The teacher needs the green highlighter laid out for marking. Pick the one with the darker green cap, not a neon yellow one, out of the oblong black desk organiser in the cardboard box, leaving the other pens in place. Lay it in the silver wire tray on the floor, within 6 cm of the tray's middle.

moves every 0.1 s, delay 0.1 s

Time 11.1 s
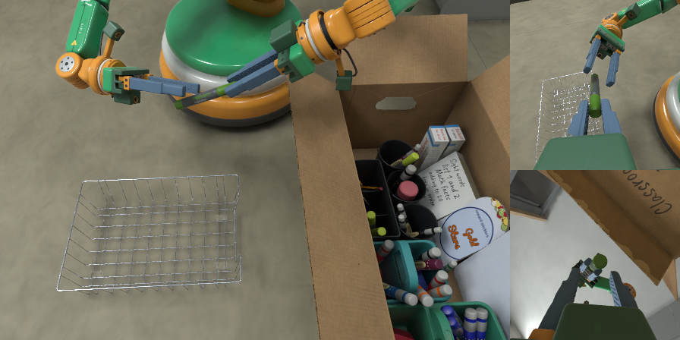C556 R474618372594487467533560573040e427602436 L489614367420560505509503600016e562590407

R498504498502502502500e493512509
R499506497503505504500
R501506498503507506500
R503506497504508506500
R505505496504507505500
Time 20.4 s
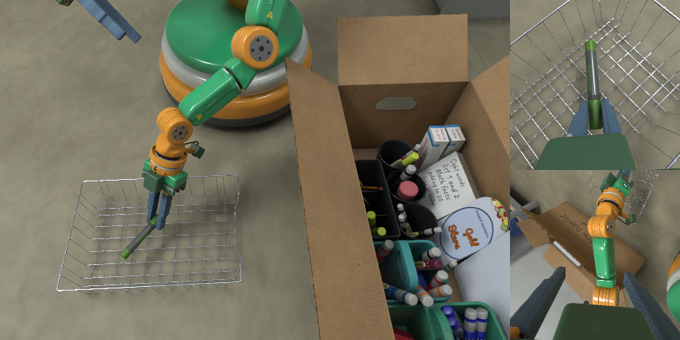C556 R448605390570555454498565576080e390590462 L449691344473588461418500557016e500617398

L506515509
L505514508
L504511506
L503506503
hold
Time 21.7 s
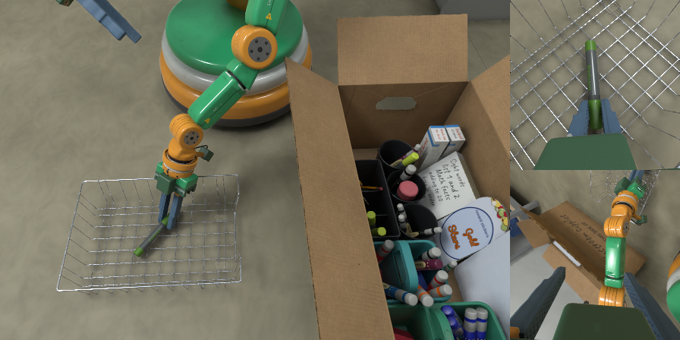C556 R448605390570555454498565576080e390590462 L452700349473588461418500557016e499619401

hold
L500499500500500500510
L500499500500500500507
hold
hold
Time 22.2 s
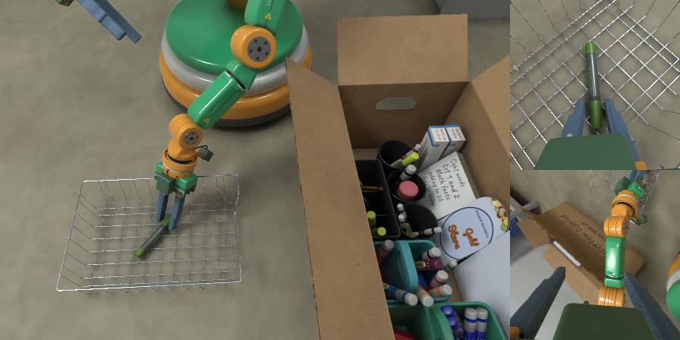C556 R448605390570555454498565576080e390590462 L452700349473588461418500557023e499619401

L500498499
L498490496
L495481493
L491473489
L489467486499500500540
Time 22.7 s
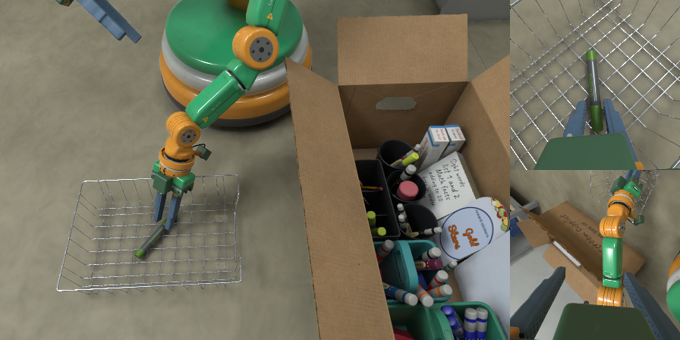C556 R448605390570555454498565576080e390590462 L450696347473588461418500557023e500619400

L487464484499500500540
L486463483500500500540
L487467486500500500525
L490475490
L495486494
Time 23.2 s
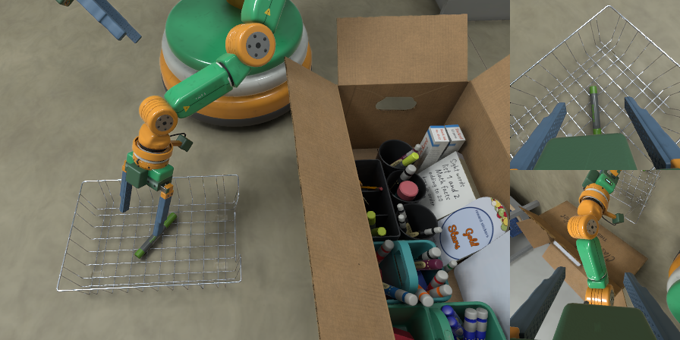C556 R448605390570555454498565576080e390590462 L443677339474588461417500556080e497613394

hold
L500499500
hold
hold
hold
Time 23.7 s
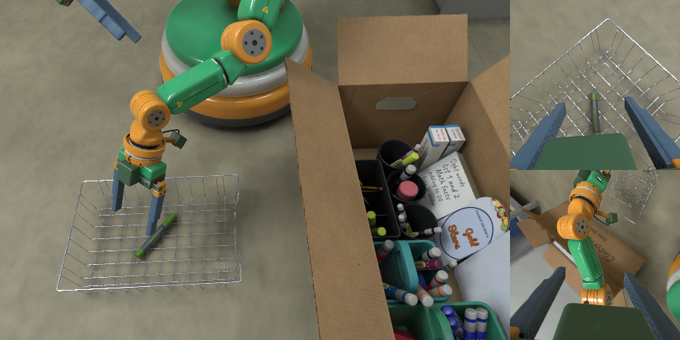C556 R448605390570555454498565576080e390590462 L442674337473588461417500556080e496611393

hold
hold
hold
hold
hold
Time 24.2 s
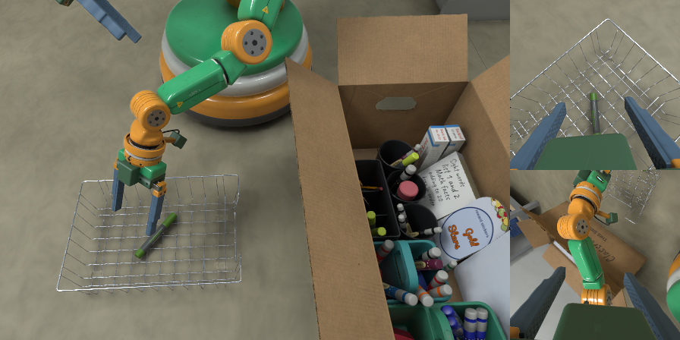C556 R448605390570555454498565576080e390590462 L442674337473588461417500556080e496611393

done
